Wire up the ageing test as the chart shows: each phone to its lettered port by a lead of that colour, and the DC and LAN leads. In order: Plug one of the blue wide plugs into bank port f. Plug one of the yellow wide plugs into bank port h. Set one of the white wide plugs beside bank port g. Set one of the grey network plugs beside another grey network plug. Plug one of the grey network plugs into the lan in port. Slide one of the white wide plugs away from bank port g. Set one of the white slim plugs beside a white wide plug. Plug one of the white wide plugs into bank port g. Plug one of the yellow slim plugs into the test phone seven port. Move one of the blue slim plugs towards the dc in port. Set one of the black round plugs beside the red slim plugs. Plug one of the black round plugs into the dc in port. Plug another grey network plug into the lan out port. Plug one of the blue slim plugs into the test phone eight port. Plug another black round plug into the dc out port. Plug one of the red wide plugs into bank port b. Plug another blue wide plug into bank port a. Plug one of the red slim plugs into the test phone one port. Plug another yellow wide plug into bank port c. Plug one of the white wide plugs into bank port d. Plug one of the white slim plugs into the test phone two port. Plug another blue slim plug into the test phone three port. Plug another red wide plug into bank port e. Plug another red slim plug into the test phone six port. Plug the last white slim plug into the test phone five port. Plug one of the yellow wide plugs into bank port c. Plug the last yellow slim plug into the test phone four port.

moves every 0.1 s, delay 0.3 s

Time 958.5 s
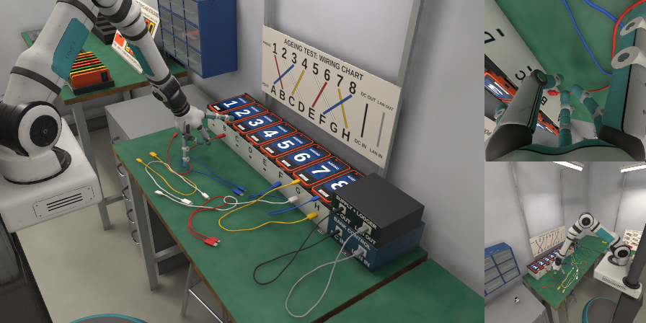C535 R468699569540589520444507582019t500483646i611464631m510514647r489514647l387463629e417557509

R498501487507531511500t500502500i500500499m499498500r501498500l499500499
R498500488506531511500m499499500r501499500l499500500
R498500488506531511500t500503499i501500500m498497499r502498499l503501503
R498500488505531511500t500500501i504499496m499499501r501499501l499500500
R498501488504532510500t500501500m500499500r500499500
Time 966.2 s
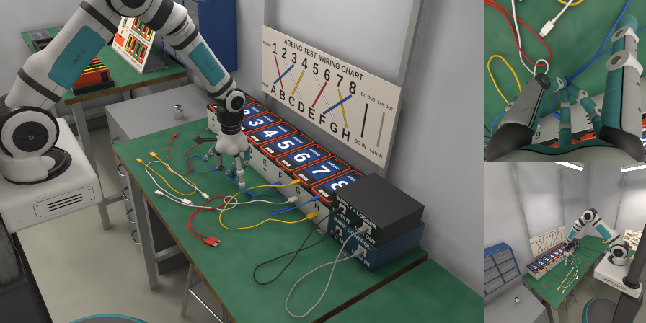C535 R492695522500600500580499560006t500490645i602467639m506509644r494510645l407470643e440555486

R474460526500486501500i494502504
R475460526500486501500i496501503
R475461526500486500500i500500499l501500500
R473464526500486500500
R472470528500486501500i503499498
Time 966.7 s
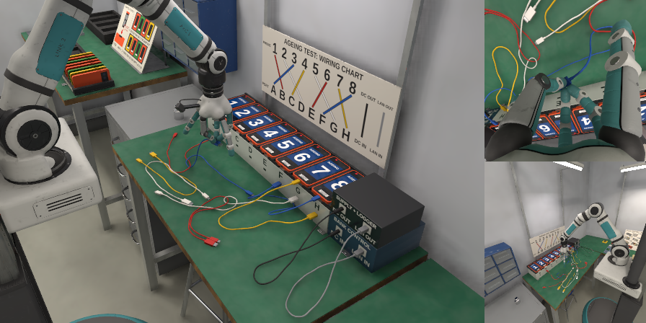C535 R481675534500600500565500576006t500490645i598468642m506509644r494510645l410471645e425543485

R469483531500486501500
R466494533500486501500
R465500535500486500500
R464502535501486500500
R464503534501486501500
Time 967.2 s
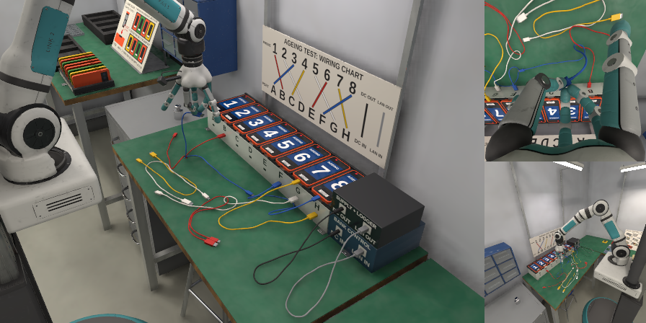C535 R466659550500600500543500590006t500490645i597469642m506510644r494510645l411471645e413538485

R464502534501486501500
R464502535500485500500
R464502535500485500500
R464502535501486500500
R465503533501486501500
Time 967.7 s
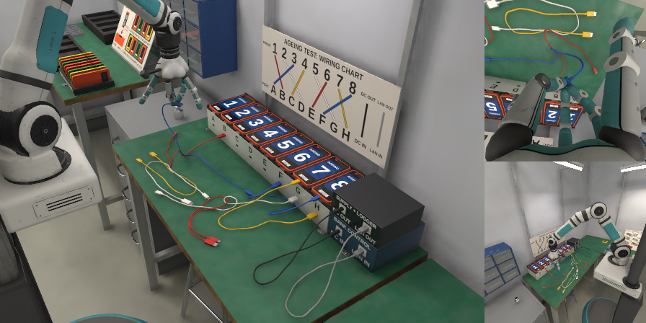C535 R444660572500600500515500599006t500490645i600468640m506510644r494510645l411471645e408541494

R470512524501487501500
R476524513501488500500
R484537500501490500500
R490546490500491500500
R494549486500492500500
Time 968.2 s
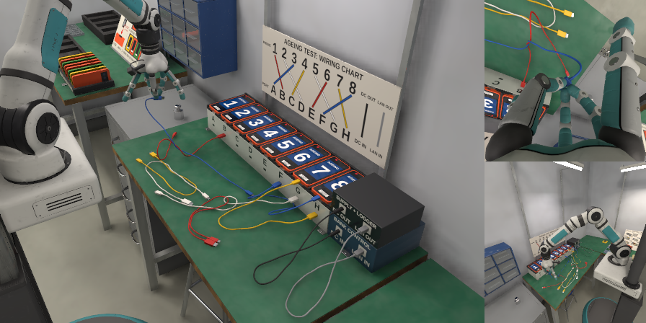C535 R428663588500600500491500600006t500490645i600468640m506510644r494510645l411471645e403547505

R498547488501493500500
R508539494
R518530499501501500500
R525525503500503500500
R528522504500504500500
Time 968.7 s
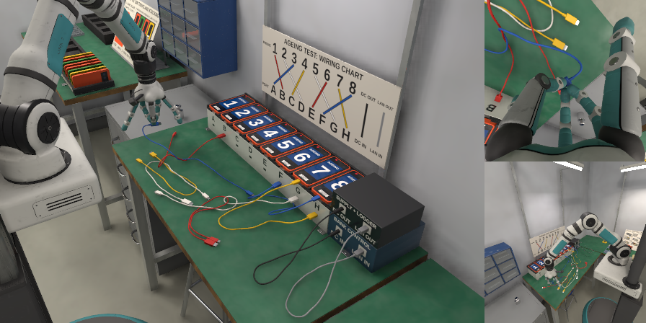C535 R423687585500600500474500597006t500490645i600468640m506510644r494510645l411471645e403555513

R523517503501504500500
R515511502501503500500
R507505500
hold
hold
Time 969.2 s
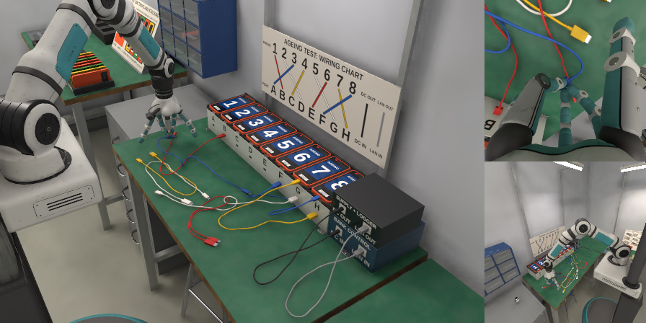C535 R436702587500600500479500598006t500490645i600468640m506510644r494510645l411471645e411565519

hold
hold
hold
hold
hold
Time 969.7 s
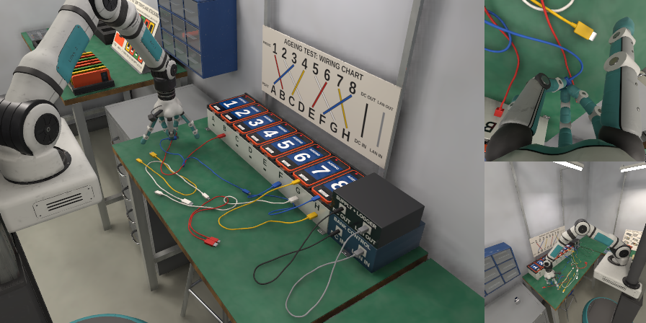C535 R437703587500600500479500598006t500490645i600468640m506510644r494510645l411471645e412567520

hold
hold
hold
hold
hold
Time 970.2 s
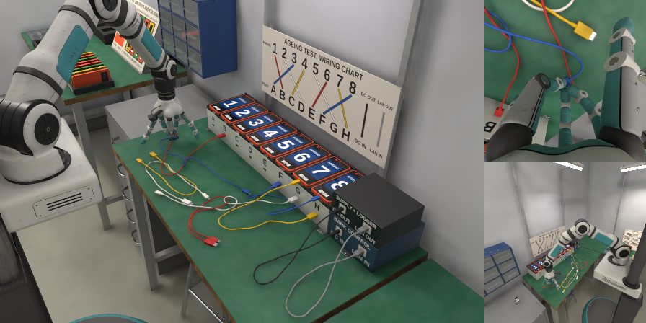C535 R437703587500600500479500598006t500490645i600468640m506510644r494510645l411471645e412567520

R493500501
R485501503
R475503504
R468505505
R468506506500501500500
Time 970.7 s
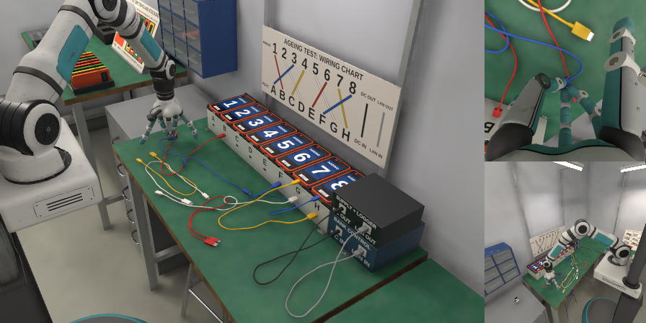C535 R435703588500600500480500598006t500490645i600468640m506510644r494510645l411471645e411567520

R474505506500503500500
R494503504500508500500
R515501500501512501500
R529501498501513501500
R534502497500510500500
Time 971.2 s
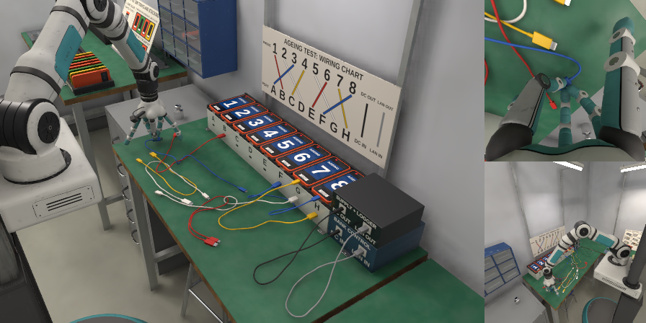C535 R421707591500600500483500599006t500490645i600468640m506510644r494510645l411471645e404568524

R533503499500498500500
R529504501500485500500
R526506502500478499500
R524506502500478499500
R519505502501486500500
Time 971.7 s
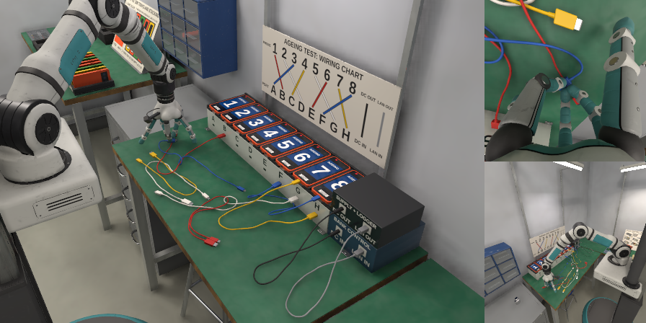C535 R436708591499600500492500600006t500490645i600468640m506510644r494510645l411471645e412572523

R514504503501494500500
R507503501
R503502500
hold
hold
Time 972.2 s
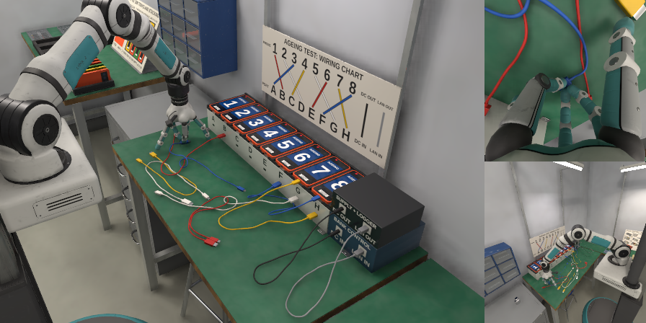C535 R447711593500600500466500594006t500490644i600468640m506510644r494510645l411471645e418578524

hold
Rt500512492i501500499m495490493r507489492l497499499
Rt500503497i504499497m499497498r502496497l489497494
Rt500492501i507498494m505504501r496504500l483494490
Rt500489502i514495488m506507502r494507501
Rt500487504m506507503l488496491
Rt500488505m503504502l491497492
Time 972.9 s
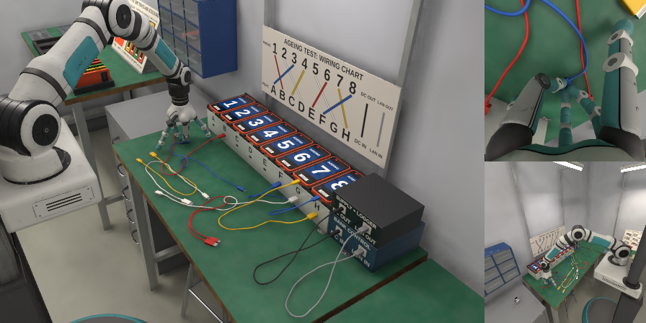C535 R447711593500600500467500594006t500490644i599468641m506510644r494510645l408470644e418579525

R499498499500500500500t500490503i507498494m502502500r498502501
R499492499t500497501i504499496
R498485498500499499500t500499500i503499497m502503500r498502501
R497479497501497498500t500502499r498502500
R498480497502492496500t500501499r498502500
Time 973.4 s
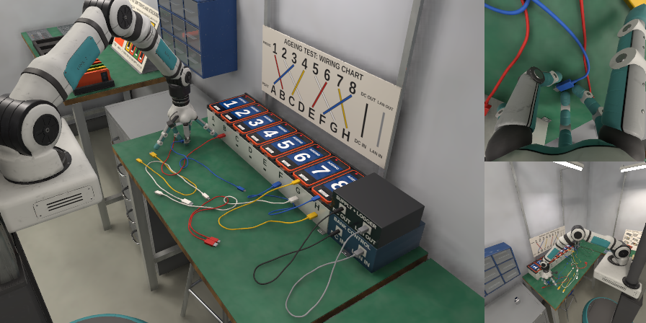C535 R447712593500600500466500594028t500476647i610464632m512517647r488517646l389464630e418579525

R499486497503485493500
R500493496504478490500
R500498496504474488500
R501499496503473487500
R501499497501472486500
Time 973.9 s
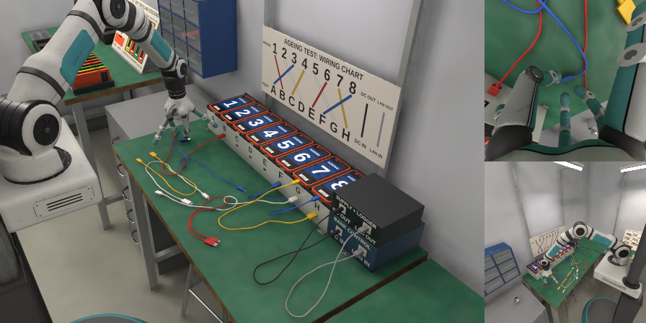C535 R447704593506600503455500589032t500476647i613463629m514519647r486519647l387463629e415571522

R500499497500472486500
R499500497499472486500
R499499498498473486500
R499499498497473486500
R499499498495473485500
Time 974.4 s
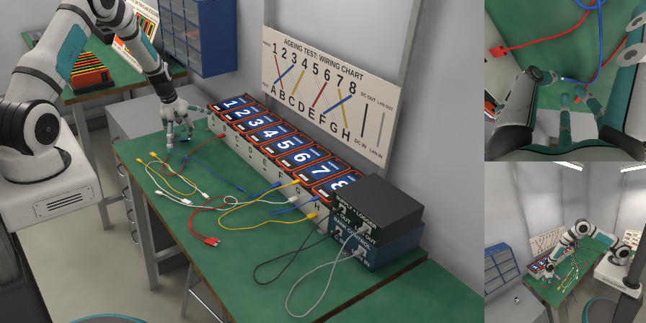C535 R448703592525596515418513556033t500476647i613463629m514520647r485519647l387463629e410565520

R498499498494473484500
R497499499494473484500
R497499498494474484500
R496499497493475483500
R495499498493475483500
